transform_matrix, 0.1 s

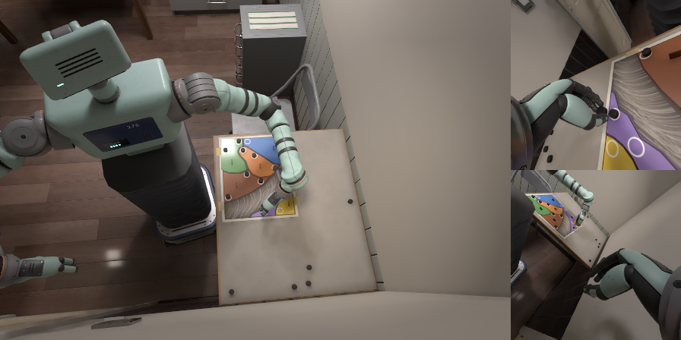R 401 -197 359, 0 1 -100, 27 96 1, 15, tips 13 25 105, 18 53 105, 3 54 105. L 344 376 60, 2 -1 -100, -47 88 -2, 13, tips 13 -27 104, 20 -53 105, 5 -52 105. Base. Camera 572 207 1137, -33 15 -93, 30 95 4
right matrix: -0.964 0.265 0.000 0.401 0.265 0.964 0.007 -0.197 0.002 0.006 -1.000 0.359; gripper: 0.015; thumb: 0.013 0.025 0.105; index: 0.018 0.053 0.105; middle: 0.003 0.054 0.105
left matrix: -0.880 -0.475 0.018 0.344 -0.475 0.880 -0.013 0.376 -0.010 -0.020 -1.000 0.060; gripper: 0.013; thumb: 0.013 -0.027 0.104; index: 0.020 -0.053 0.105; middle: 0.005 -0.052 0.105
base: 0.000 0.000 0.000

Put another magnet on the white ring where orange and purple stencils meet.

right matrix: -0.964 0.266 0.001 0.401 0.266 0.964 0.006 -0.198 0.001 0.006 -1.000 0.359; thumb: 0.013 0.026 0.104
left matrix: -0.881 -0.473 0.010 0.292 -0.473 0.881 -0.014 0.407 -0.002 -0.017 -1.000 0.059; gripper: 0.000; thumb: 0.013 -0.037 0.101; index: 0.020 -0.048 0.104; middle: 0.005 -0.046 0.103
